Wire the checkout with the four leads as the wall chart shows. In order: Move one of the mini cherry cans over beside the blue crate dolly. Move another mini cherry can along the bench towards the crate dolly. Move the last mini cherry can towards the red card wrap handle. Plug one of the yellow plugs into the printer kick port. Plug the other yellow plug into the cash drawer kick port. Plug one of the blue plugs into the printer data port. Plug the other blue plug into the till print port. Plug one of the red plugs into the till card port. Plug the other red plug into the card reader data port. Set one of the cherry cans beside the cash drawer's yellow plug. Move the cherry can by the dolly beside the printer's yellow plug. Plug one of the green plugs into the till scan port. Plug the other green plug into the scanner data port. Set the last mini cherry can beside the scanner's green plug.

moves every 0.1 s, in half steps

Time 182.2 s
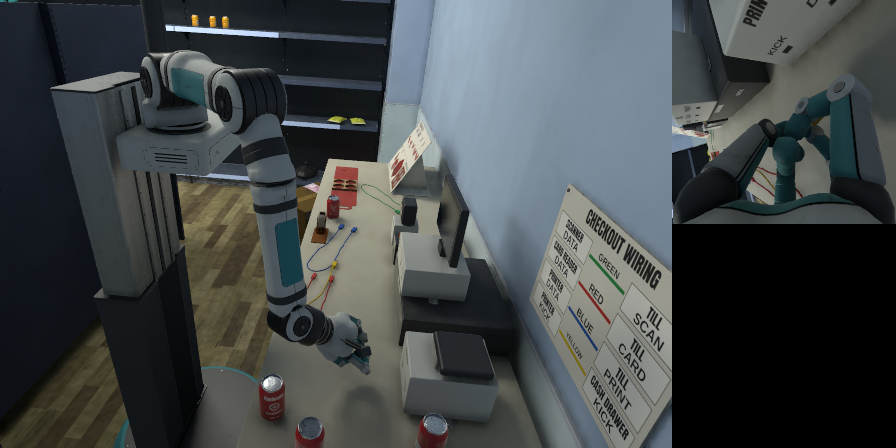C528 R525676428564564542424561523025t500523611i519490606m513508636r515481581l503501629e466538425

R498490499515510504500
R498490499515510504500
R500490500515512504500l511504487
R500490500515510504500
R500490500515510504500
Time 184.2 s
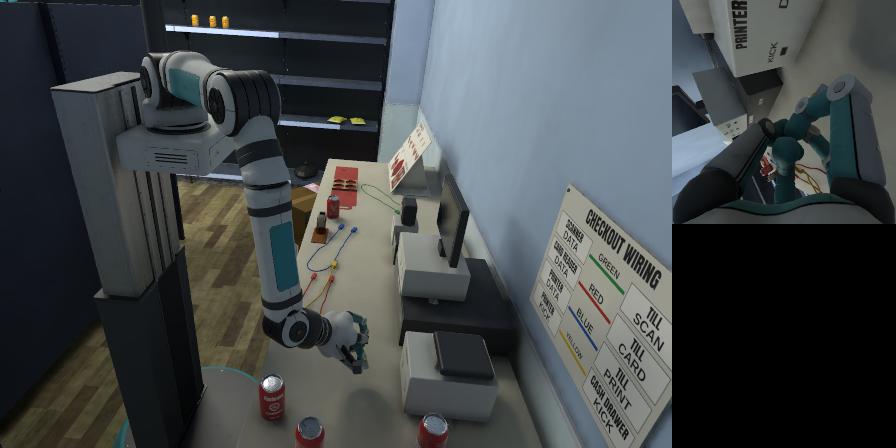C528 R526671428567557547427542554023t500523613i519490606m509508640r515481581l500500635e464539424

Rm493494499l497499505
Rm494495500l497499505
Rm497497501l497500504
Rm499499502l496500504
Rm500501503l496500504
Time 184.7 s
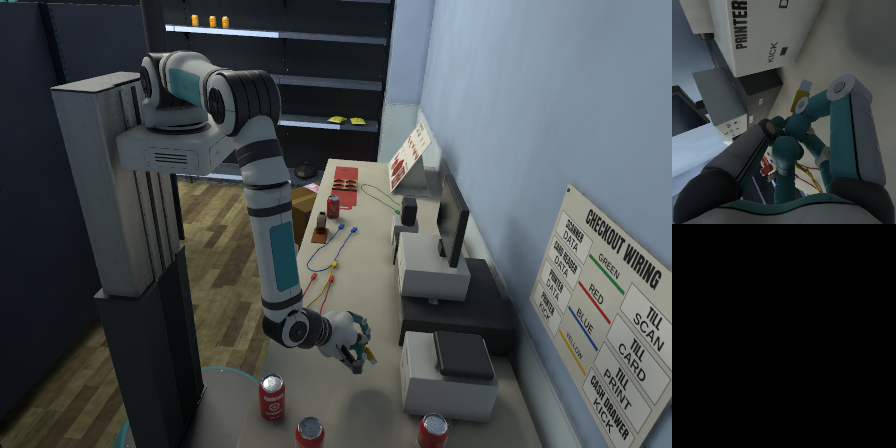C528 R526671428567557547427542554020t500522613i519490606m505507644r515481582l494497643e464539424

Rm501502502l496499504
hold
hold
hold
hold
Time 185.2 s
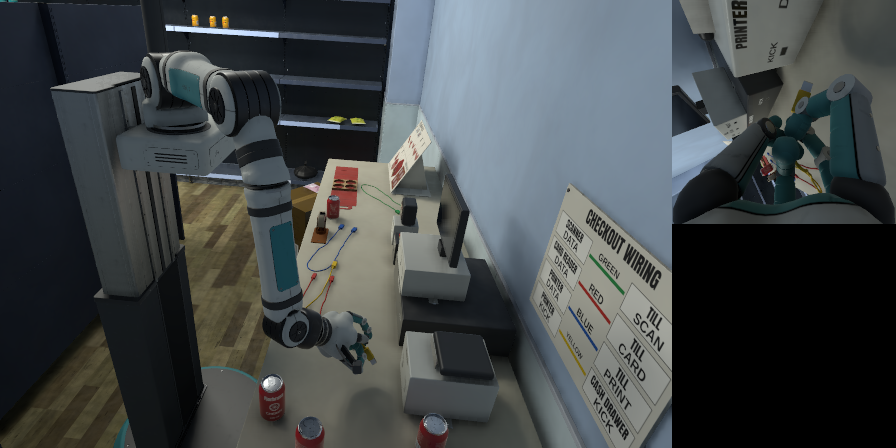C528 R526671428567557547427542554022t500522613i519490606m506509646r515481582l490497647e464539424

hold
Rm498498500l502501500
hold
hold
hold
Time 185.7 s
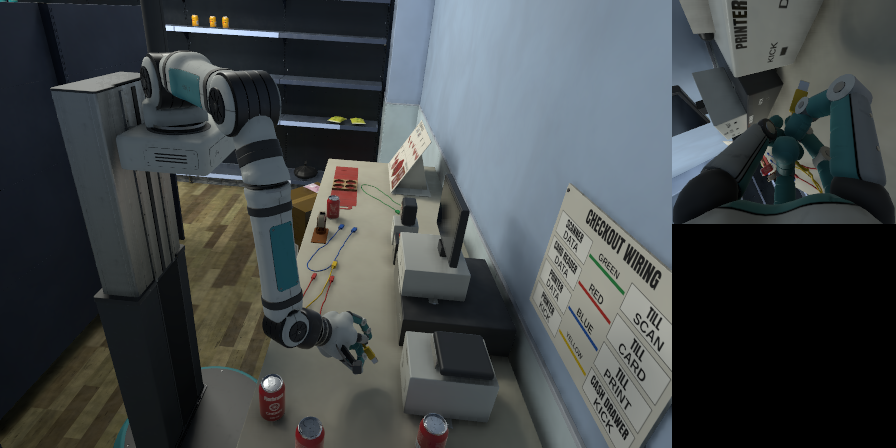C528 R526671428567557547427542554021t500522613i519490606m505508647r515481582l491497647e464539424

hold
hold
hold
hold
hold
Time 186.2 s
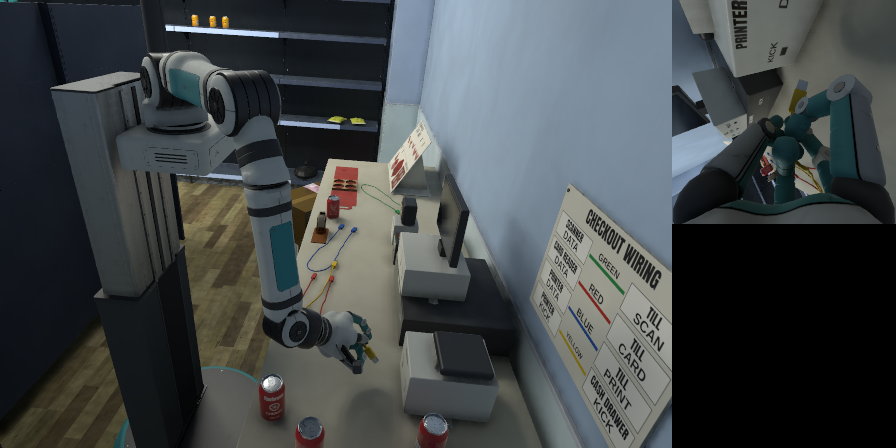C528 R526671428567557547427542554021t500522613i519490606m505507646r515481582l492497647e464539424

R499498502495494503500
R499498502488488508500
R499498502483482512500
R497498503481480513500
R499498502481480513500
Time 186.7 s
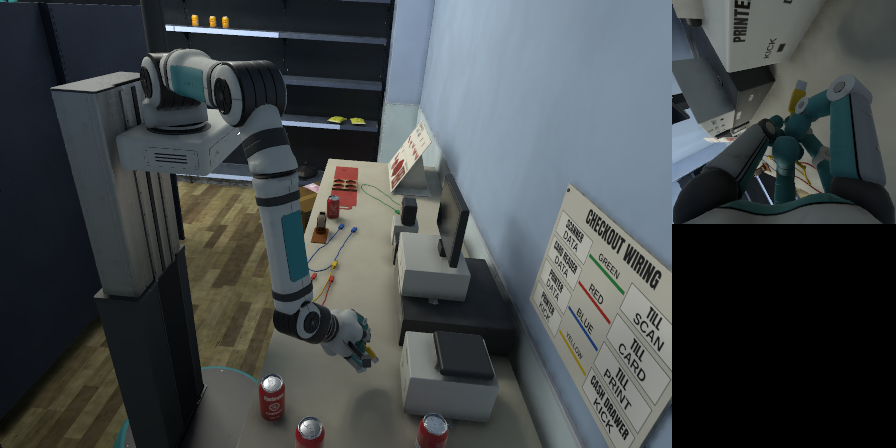C528 R526672428557567547418541540020t500522613i519490606m505507646r515481582l492497647e466535426

R499498504480480512500
R499498502480480512500
R497498503479480513500
R497498503477480512500
R499498504477478509500
